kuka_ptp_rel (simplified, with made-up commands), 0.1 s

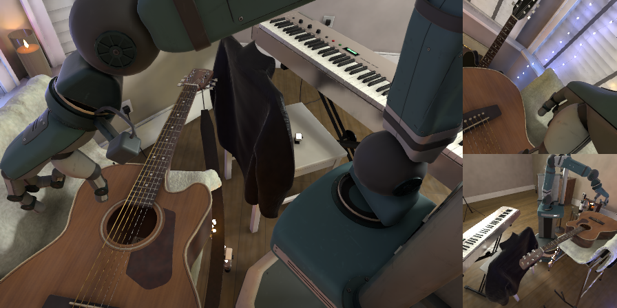R joints -63 1 108 34 -1, 276 455 1018, 1 0 -100, 45 90 0, 41, tips 15 8 124, 16 85 125, 6 44 74. Torso joints 482. Camera -21 434 1340, 52 -45 -73, -63 -77 2

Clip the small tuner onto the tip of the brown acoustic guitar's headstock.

PTP_REL {A1 2.79, A2 0.04, A3 0.29, A4 -0.41, A5 -0.55}
GRIP(26.8)
SET_thumb({thumb_x -1.0, thumb_y -8.4, thumb_z 0.9})
SET_index({index_x -1.0, index_y 8.6, index_z 0.8})
SET_middle({middle_x 0.0, middle_y 0.0, middle_z 1.8})
